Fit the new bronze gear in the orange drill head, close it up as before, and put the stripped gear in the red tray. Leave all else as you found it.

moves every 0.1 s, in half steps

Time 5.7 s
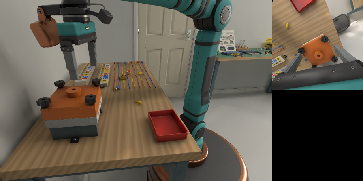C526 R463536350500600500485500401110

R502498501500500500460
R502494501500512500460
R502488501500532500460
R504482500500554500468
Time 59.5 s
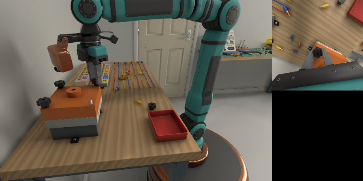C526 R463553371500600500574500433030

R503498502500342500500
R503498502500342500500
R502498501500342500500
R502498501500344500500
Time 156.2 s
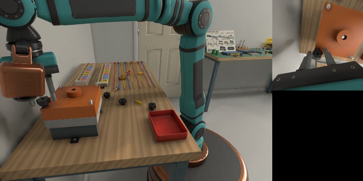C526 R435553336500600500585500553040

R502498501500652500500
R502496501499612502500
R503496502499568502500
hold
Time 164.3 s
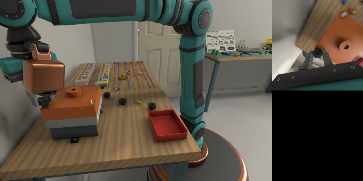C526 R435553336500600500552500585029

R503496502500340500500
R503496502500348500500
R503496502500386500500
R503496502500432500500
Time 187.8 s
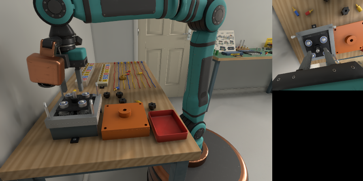C526 R449554354500600500599500512040

R502558501
R503546502
R503530502
hold
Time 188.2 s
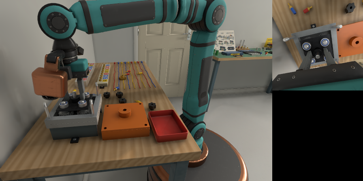C526 R449561354500600500599500512040

hold
hold
hold
R502498501499500502460
hold
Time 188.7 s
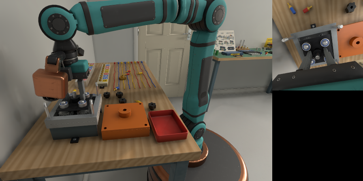C526 R449562354500600500599500512039

hold
R502496501500500500500
R502494501
R502482501
R501466503
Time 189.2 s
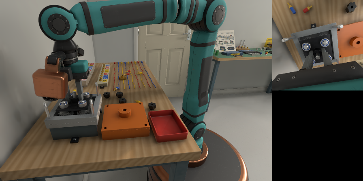C526 R449562354500600500599500512028

R501448503
R501436503
R502430501
R503430502
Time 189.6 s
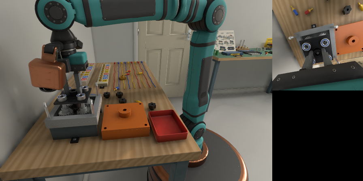C526 R449555354500600500599500512028

R508432510
R517438519
R535450539
R554462558
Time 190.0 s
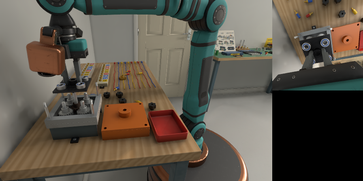C526 R450546356500600500599500512028

R571476577
R581488587
R585500592
R585508595
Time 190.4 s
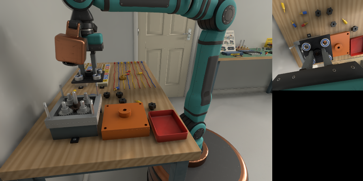C526 R461544368500600500599500512028

R585512595
R585514595
R585516595
R586520593
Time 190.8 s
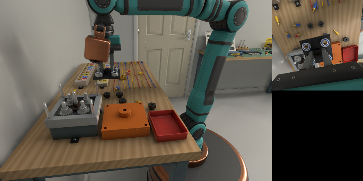C526 R474547382500600500599500512028

R585524592
R583530591
R582538589
R579548586
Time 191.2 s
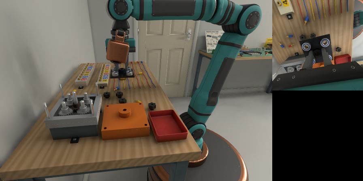C526 R486552396500600500599500512028

R574560579
R566572572
R556586562
R547596551
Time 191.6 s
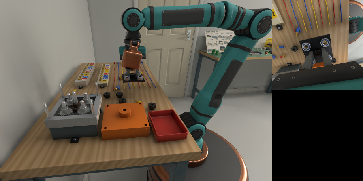C526 R496563407500600500599500512028

R533598534
R522594522
R513578510
R507558504
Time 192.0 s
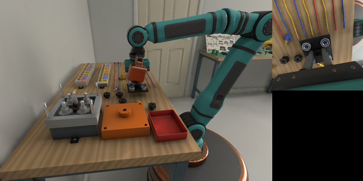C526 R500577412500600500599500512028

R503540502
R502528501
R502516501
hold
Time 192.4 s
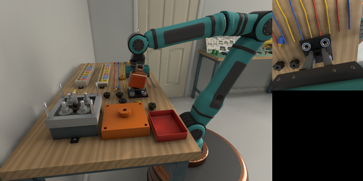C526 R501585412500600500599500512028

hold
hold
hold
R501500498500500500528
hold
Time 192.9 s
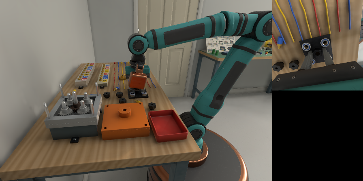C526 R501585412500600500599500512044

hold
hold
R502496501
R502478501
R500452500
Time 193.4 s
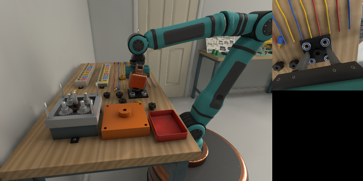C526 R501584412500600500599500512056

R497416493
R489390484
R473376468
R457378451
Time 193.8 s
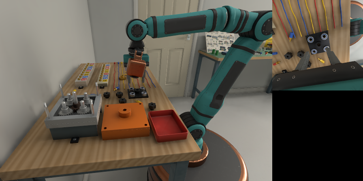C526 R498568410500600500599500512056

R439392431
R426410417
R416428403
R410444397
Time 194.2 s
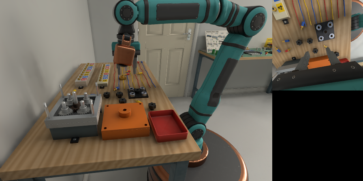C526 R487554398500600500599500512056

R406458393
R405468390
R403474389
R404478387
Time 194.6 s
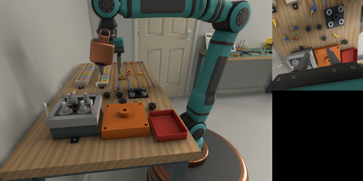C526 R473549381500600500599500512056

R403480389
R403484389
R405488390
R409492395
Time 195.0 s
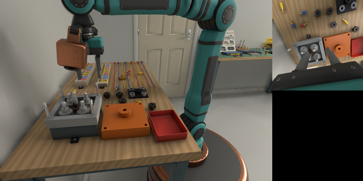C526 R458547364500600500599500512056

R426500414
R446508438
R470508464
hold
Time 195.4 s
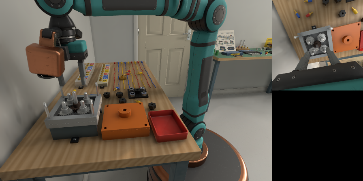C526 R449548354500600500599500512056

R496500495
hold
hold
hold
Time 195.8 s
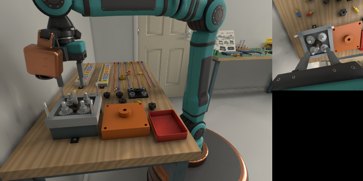C526 R448548354500600500599500512056

R503516502500500500480
R503538502
R503562502
R502576501
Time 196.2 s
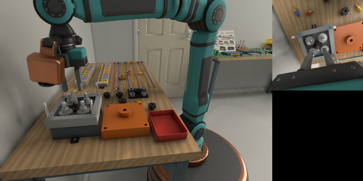C526 R449554354500600500599500512036

R502574501
R503564502
R503550502499500502500
R503538502
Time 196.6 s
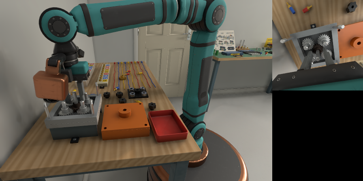C526 R449565354500600500599500512036

R502524501
R502512501
hold
hold
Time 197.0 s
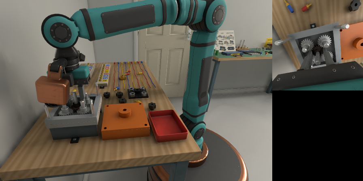C526 R449567354500600500599500512036

hold
R503498502500500500464
hold
hold
hold
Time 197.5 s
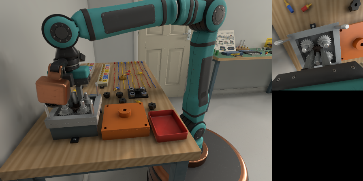C526 R449567354500600500599500512021

R502494501
R501476503
R501454503
R501430503
R502416501
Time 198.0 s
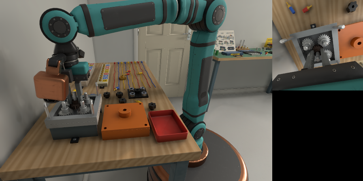C526 R449563354500600500599500512021

R502408501
R503406502
R516408500
R535418500
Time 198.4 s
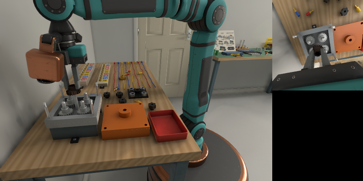C526 R449549354500600500599500512021

R572448496
R605484495
R632514493
R645532491
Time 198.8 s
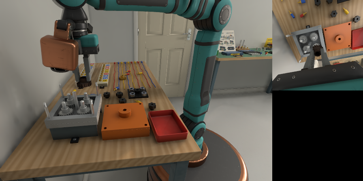C526 R459544353500600500599500512021

R651540489
R652542490
R654544492
R654544492
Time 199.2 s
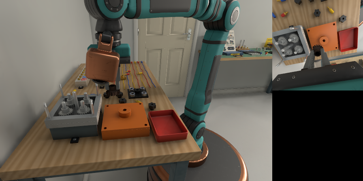C526 R484551351499600500599501512021

R655544490
R653542489
R651542489
R645540491
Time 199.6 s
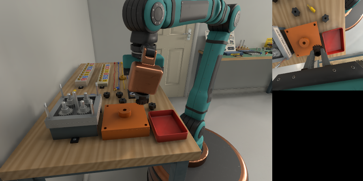C526 R504557349499600500599501512021

R623534492
R596526494
R560516496
hold
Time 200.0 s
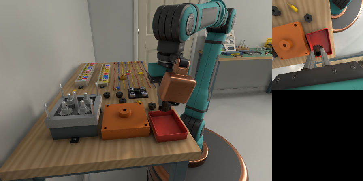C526 R523563348499600500599501512021

hold
R505498499
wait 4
R501498498
R502498497
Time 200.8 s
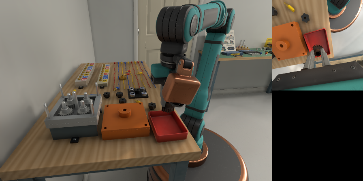C526 R525563348500600500599500512021

hold
hold
hold
hold
R502518501
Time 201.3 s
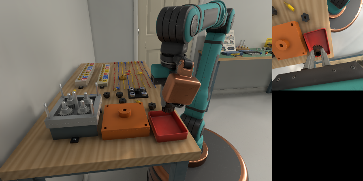C526 R525563348500600500599500512021

R502542501
R502566501
R502580501
R503576499
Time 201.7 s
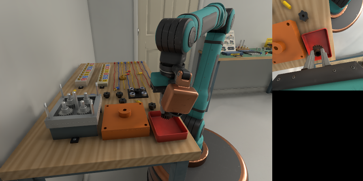C526 R525572348500600500599500512021

R503566499
R503550499
R502536501
R502522501
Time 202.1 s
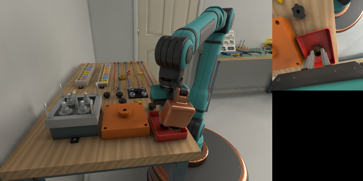C526 R525581348500600500599500512021

hold
hold
hold
R502498501
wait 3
R503498499500500500517
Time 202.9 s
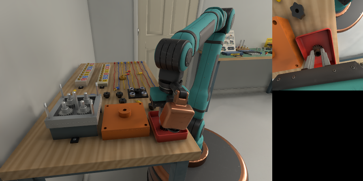C526 R525582348500600500599500512021

hold
hold
hold
hold
R502482501
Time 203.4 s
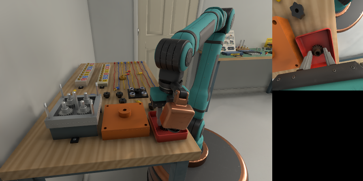C526 R525582348500600500599500512038

R502460501
R494436518
R485424537500502500500
R469432572
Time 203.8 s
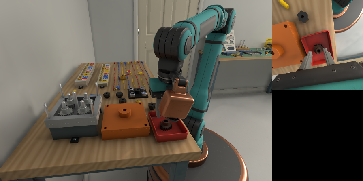C526 R524574351500600500599500511038

R458452603500504500500
R450472624
R445488635502504501500
R443496638
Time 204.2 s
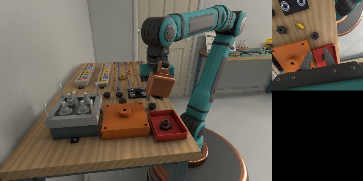C526 R517569366501600499600500510038

R439500641502504501500
R439500641
R439500641502504501500
R441500642
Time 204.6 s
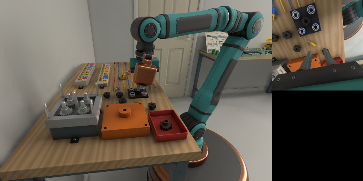C526 R506569389501600499600499508038

R441500642503504502500
R438500643
R438500643503504502500
R438500643
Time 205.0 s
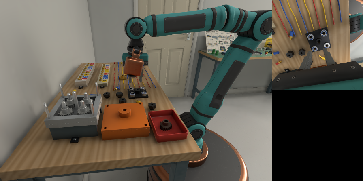C526 R497569411500600499600500506038

R438500643502504501500
R441502642
R441502642503504499500
R440502644
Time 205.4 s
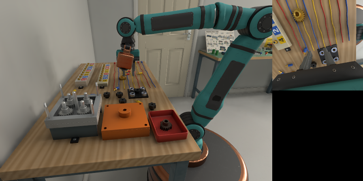C526 R488569432500600498600500504038

R438500643504504500500
R439504641
R443508636502504501500
R453516614
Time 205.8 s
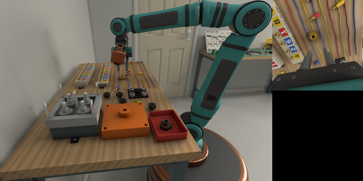C526 R479570452500600499600500502038

R465524586
R480522553
hold
hold
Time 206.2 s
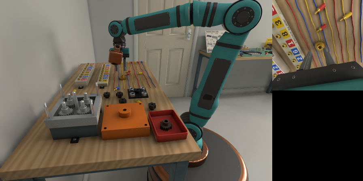C526 R475573461500600499600500502038

hold
hold
R508514498502508501500
R514530497502516501500
R516540496500518500500
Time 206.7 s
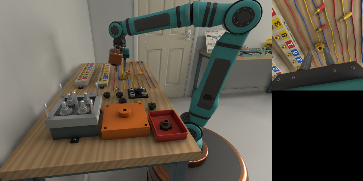C526 R476575461500600500600500499038

R515544498500514500500
R510540499500508500500
R505536499
R503524499500502500500
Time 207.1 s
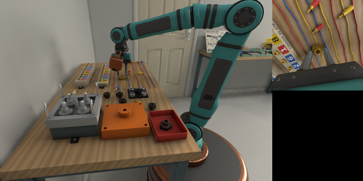C526 R477581461500600500600500493038

hold
R503504499
hold
hold
